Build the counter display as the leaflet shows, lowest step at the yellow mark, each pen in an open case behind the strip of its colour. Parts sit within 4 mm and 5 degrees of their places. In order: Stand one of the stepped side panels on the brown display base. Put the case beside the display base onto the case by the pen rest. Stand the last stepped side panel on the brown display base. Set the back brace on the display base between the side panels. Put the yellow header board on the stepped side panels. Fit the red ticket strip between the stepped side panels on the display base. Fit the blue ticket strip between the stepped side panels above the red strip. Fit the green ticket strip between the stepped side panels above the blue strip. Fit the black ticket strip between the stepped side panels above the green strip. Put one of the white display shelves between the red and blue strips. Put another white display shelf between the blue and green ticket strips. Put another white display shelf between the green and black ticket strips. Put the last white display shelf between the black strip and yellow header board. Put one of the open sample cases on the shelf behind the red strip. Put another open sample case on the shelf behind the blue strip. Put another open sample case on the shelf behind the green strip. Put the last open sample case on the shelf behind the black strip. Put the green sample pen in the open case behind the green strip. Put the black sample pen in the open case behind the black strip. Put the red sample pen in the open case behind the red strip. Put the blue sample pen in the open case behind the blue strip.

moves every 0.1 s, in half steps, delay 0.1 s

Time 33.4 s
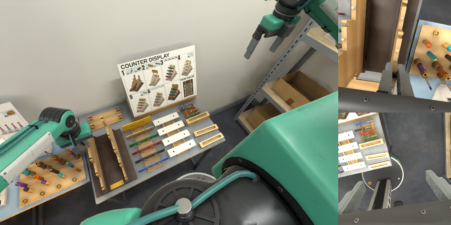C556 R588583374500600499592500539110e672567377 L421660309500600499410500456009e413568224

L504502497
hold
hold
hold
L501498498500500500514
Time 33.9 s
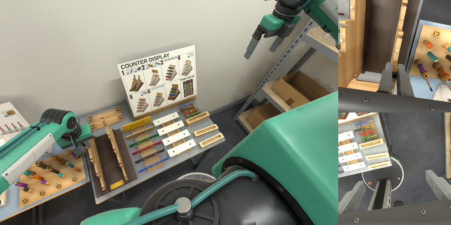C556 R588583374500600499592500539110e672567377 L421661309500600499410500456009e413569224

L501498498500500500513
hold
hold
L503482499
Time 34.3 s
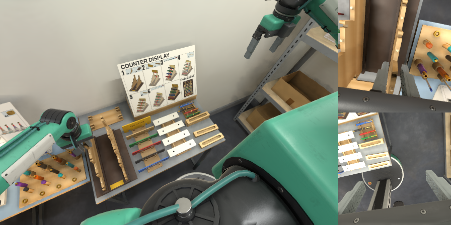C556 R588583374500600499592500539110e672567377 L421661309500600499410500456022e413569224

L503452499
L513436504500508500500
L530442515500524500500
L547460528500540500500
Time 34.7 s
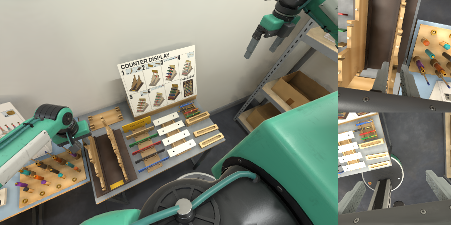C556 R588583374500600499592500539110e672567377 L422653309500600499409500458022e413566222

L556476536500550500500e495508542
L561488539500556500500
L563494540500556500500
L565500536501556498500
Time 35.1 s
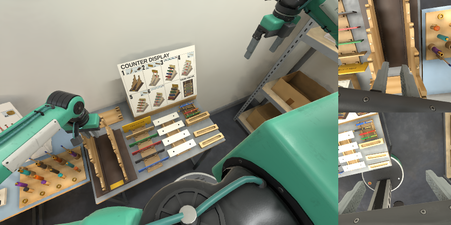C556 R588583374500600499592500539110e672567377 L432647317500600500400500491022e412567229

L565502536501556498500
L562504537500556500500
L563506540500556500500
L563512540500556500500
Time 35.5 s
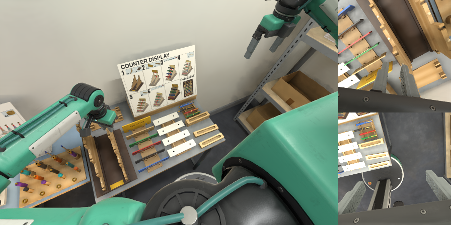C556 R588583374500600499592500539110e672567377 L445648325501600500405501532022e412573240

L563520540502556501500
L563530540502556501500
L562544537500556500500e518528571
L556562535500550500500
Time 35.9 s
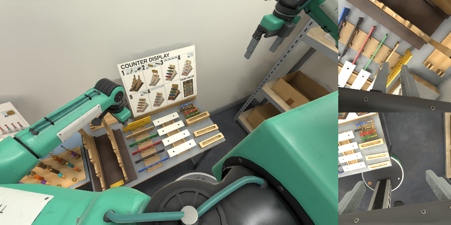C556 R588583374500600499592500539110e672567377 L459653334501600500427501568022e415579253

L549582531500542500500
L537592520500532500500
L520590510502520501500
L508566502503508499500
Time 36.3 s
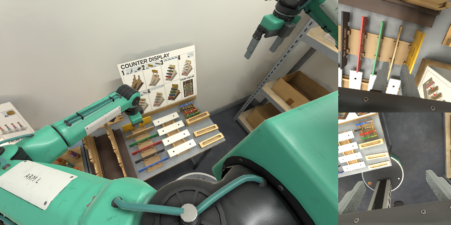C556 R588583374500600499592500539110e672567377 L469669341501600499453502588022e420587266

L504532497
hold
hold
hold
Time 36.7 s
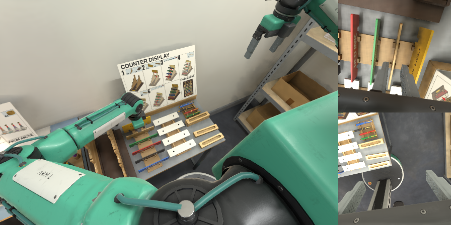C556 R588583374500600499592500539110e672567377 L470678341501600500456501590022e422592267

L498520499
L499542497499500502500
L500550496
L501540498
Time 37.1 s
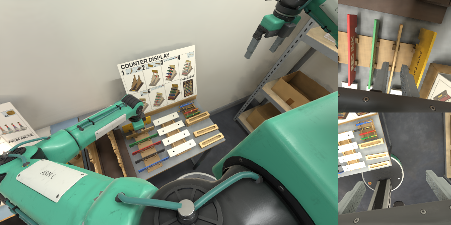C556 R588583374500600499592500539110e672567377 L470683341501600499456501590022e424594268

L501526498
L501510498
hold
hold
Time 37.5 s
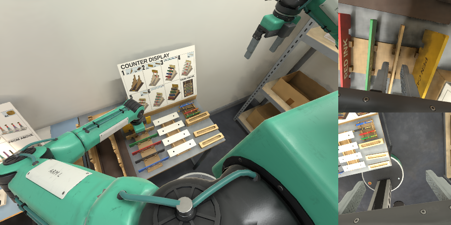C556 R588583374500600499592500539110e672567377 L470689341501600499456501590022e425597268

L501498498500500500478
hold
hold
hold
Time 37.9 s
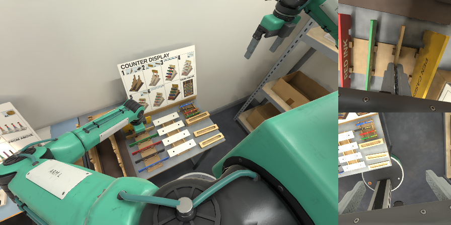C556 R588583374500600499592500539110e672567377 L470689341501600499456501590003e425597268

L501494498
L501468498
L500436500e485468499
L498410499
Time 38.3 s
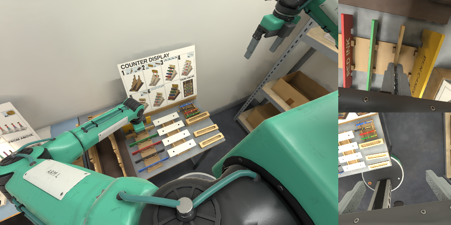C556 R588583374500600499592500539110e672567377 L470685341501600499456501590003e425596268

L499398497
L497394496
L495392497
L492392498
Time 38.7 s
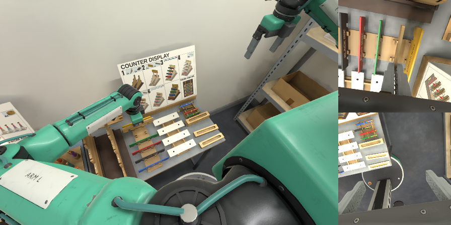C556 R588583374500600499592500539110e672567377 L469664341500600499456501590003e420586266

L488394496e483452494
L480394495e483452489
L474400494e485456486
L462414492e485460477
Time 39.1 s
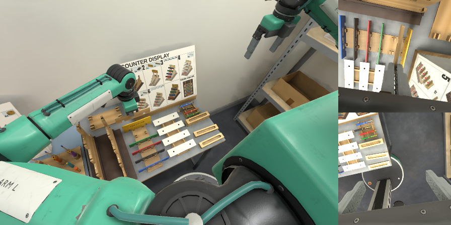C556 R588583374500600499592500539110e672567377 L466641340500600499456501590003e416576263

L447434489
L426462488
L409486486
L398498485
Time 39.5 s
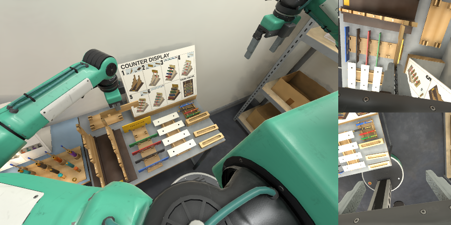C556 R588583374500600499592500539110e672567377 L452630338501600499456501590003e413569256

L396500484
L399500483502500501500
L409506486
L428532489
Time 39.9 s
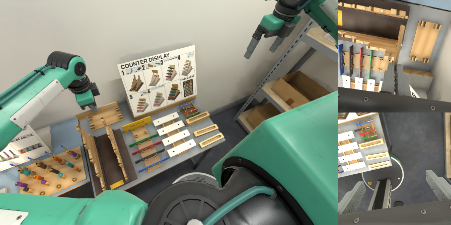C556 R588583374500600499592500539110e672567377 L431630336501600499456501590003e412567246

L448560492e501508498
L469584496
L486596497
L496604498
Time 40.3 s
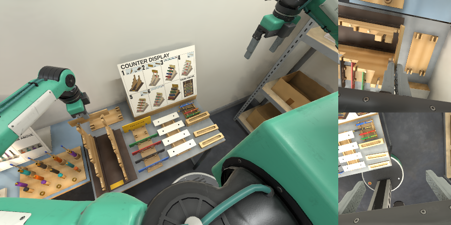C556 R588583374500600499592500539110e672567377 L420644335501600499456501590003e412568244

L501602498
L503594499
L501578498
L501544498
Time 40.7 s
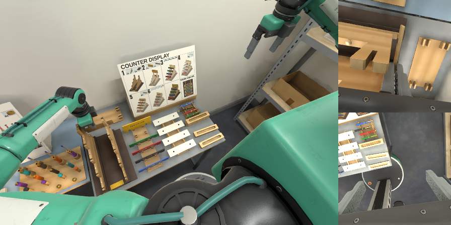C556 R588583374500600499592500539110e672567377 L420666335501600499456501590003e414576247

hold
L503498499
hold
hold
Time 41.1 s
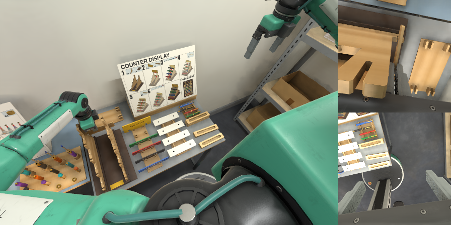C556 R588583374500600499592500539110e672567377 L420670334501600500456501590003e414579248

hold
L501500498
L501506498
L503510499
L503514499
L501516498e503504513
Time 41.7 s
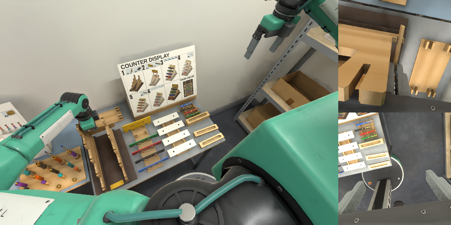C556 R588583374500600499592500539110e672567377 L420671335501600500456501590003e414580249

L501520498
L501522498
L502526496
L501524498
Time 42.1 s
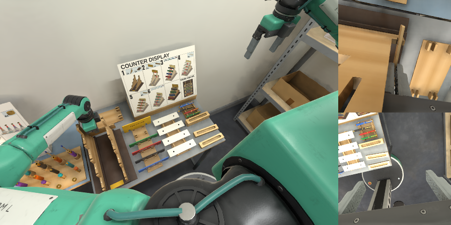C556 R588583374500600499592500539110e672567377 L420676335501600500456501590003e415581250

L501520498
L503510499
hold
hold
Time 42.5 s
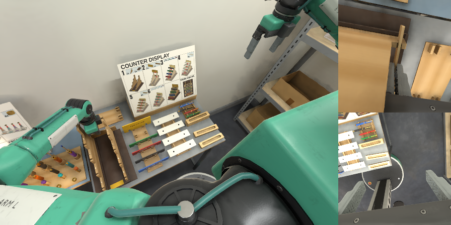C556 R588583374500600499592500539110e672567377 L420680335501600500456501590003e416583251

hold
L501498498500500500515
L501498498500500500511
hold
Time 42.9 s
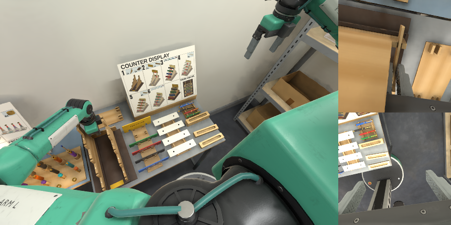C556 R588583374500600499592500539110e672567377 L420680335501600500456501590017e416583251

hold
L501492498
L501462498
L503426499
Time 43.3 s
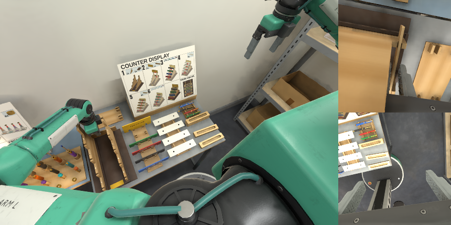C556 R588583374500600499592500539110e672567377 L420679334501600499456501590014e416583251

L506402501
L511394501
L515390505e490460493
L523392507e492464498
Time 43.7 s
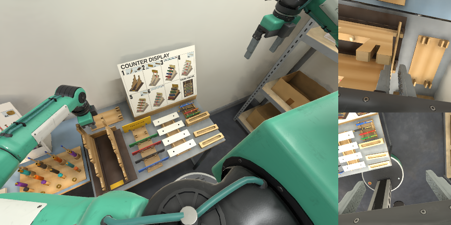C556 R588583374500600499592500539110e672567377 L421659335500600500456500590014e413576247

L539402512e495472511
L556418519
L573448527
L584482533498500499508
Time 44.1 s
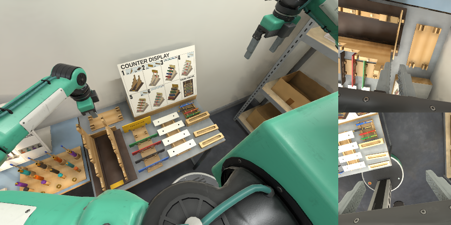C556 R588583374500600499592500539110e672567377 L430640338500600500456500590014e412569247

L590518534
L590542531
L584562528
L573572525e523540556
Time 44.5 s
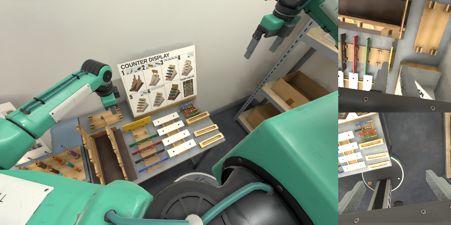C556 R588583374500600499592500539110e672567377 L449645346501600499456501590022e414574259

L558586518e523538547
L543594512e524544537
L526592506
L514578503
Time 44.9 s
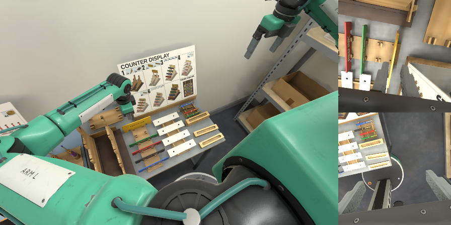C556 R588583374500600499592500539110e672567377 L460664349501600499456502590022e419583269

L504546500
L501514498
hold
hold
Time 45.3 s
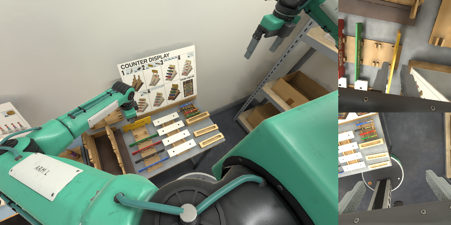C556 R588583374500600499592500539110e672567377 L461672350501600499456501590022e422588270

L501522498
L499546497503500499500
L500552496
L499544497
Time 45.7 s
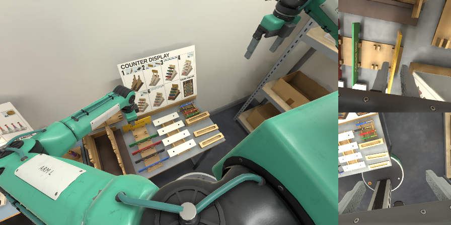C556 R588583374500600499592500539110e672567377 L461679350501600500456501590022e423590271

L501528498
L501512498
hold
hold
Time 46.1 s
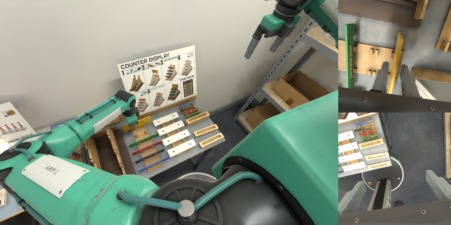C556 R588583374500600499592500539110e672567377 L461684350501600500456501590022e424593271

L501498498500500500478
hold
hold
hold
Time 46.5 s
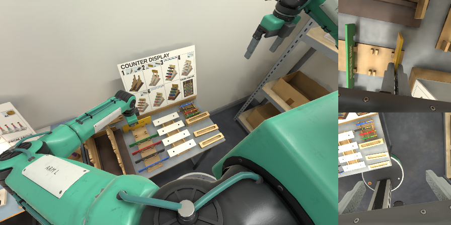C556 R588583374500600499592500539110e672567377 L461684350501600500456501590003e424594271

L501492498
L501464498
L501432498
L499406497e480456495
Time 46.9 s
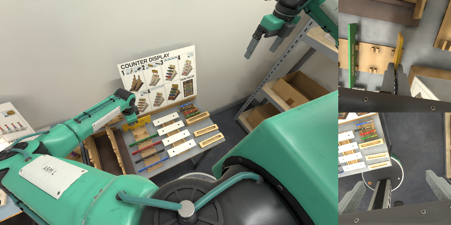C556 R588583374500600499592500539110e672567377 L461679350501600500456500590003e424592270

L498392495
L498386495
L496388496
L490388493
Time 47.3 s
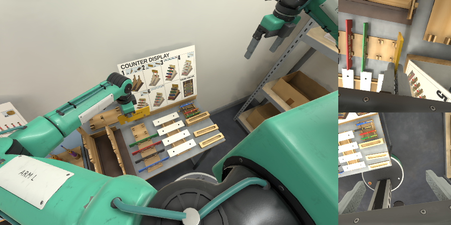C556 R588583374500600499592500539110e672567377 L461657349501600500456500590003e419583268

L487388489
L480390486e483450485
L471398481
L456424472
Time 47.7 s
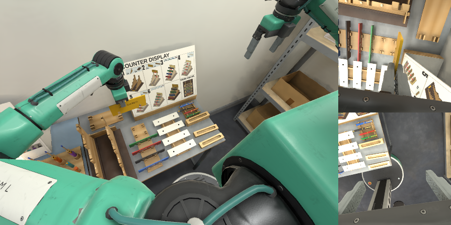C556 R588583374500600499592500539110e672567377 L457633347501600500456500590003e415573264

L440452464
L425480454
L410496447
L405504444
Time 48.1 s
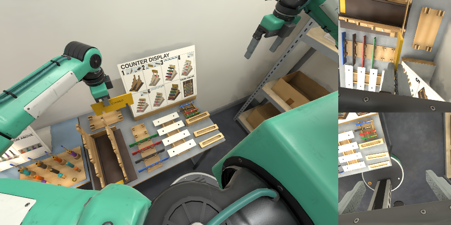C556 R588583374500600499592500539110e672567377 L443625339501600500456501590003e412567253

L407506445
L415508451499500502500
L429512458e500486460
L460508473
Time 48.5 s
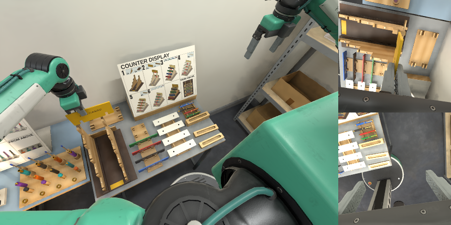C556 R588583374500600499592500539110e672567377 L424627328501600500456501590003e411564237

hold
hold
hold
L503498499
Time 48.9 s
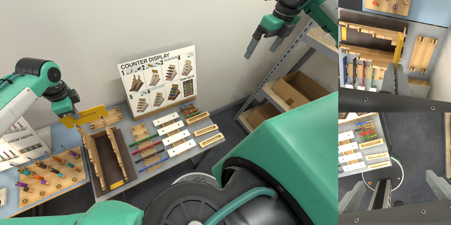C556 R588583374500600499592500539110e672567377 L420628326501600499456501590003e411562234

hold
L500504500
L497512501
L500516500
L501516498
